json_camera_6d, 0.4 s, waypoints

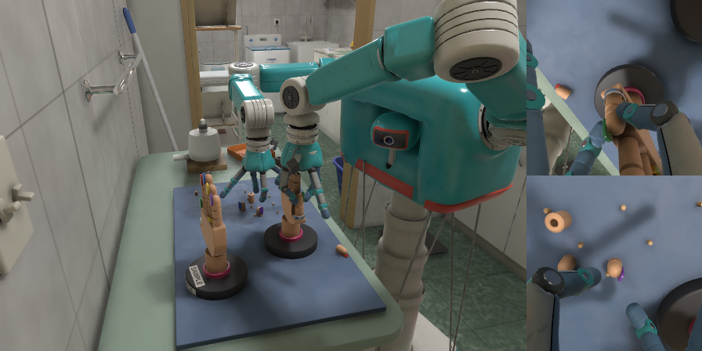R -11 47 985, 1 91 41, 30 39 -87, 35, tips 0 -24 123, 96 0 108, 0 24 123, -96 0 109. L 76 47 779, 0 92 40, -87 20 -45, 11, tips 0 12 122, 85 0 117, 0 -13 122, -85 0 117. Base. Camera 526, -1 -91 -41
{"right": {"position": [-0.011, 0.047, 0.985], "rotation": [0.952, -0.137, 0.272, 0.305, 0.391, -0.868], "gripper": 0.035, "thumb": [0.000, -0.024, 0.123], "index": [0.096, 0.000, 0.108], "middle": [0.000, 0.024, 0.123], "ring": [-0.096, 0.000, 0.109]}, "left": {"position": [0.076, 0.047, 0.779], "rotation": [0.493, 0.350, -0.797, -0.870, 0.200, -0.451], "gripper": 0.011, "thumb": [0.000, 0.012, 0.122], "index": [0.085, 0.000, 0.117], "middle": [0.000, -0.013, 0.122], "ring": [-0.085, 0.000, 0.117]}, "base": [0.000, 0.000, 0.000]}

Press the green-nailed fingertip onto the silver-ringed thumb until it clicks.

{"right": {"position": [-0.012, 0.047, 0.985], "rotation": [0.953, -0.136, 0.270, 0.301, 0.392, -0.869], "gripper": 0.035, "thumb": [0.000, -0.024, 0.123], "index": [0.096, 0.000, 0.108], "middle": [0.000, 0.025, 0.123], "ring": [-0.095, 0.000, 0.109]}, "left": {"position": [0.076, 0.057, 0.783], "rotation": [0.493, 0.348, -0.798, -0.870, 0.205, -0.448], "gripper": 0.000, "thumb": [0.000, -0.006, 0.111], "index": [0.085, 0.000, 0.118], "middle": [0.000, 0.013, 0.105], "ring": [-0.085, 0.000, 0.117]}, "base": [0.000, 0.000, -0.001]}
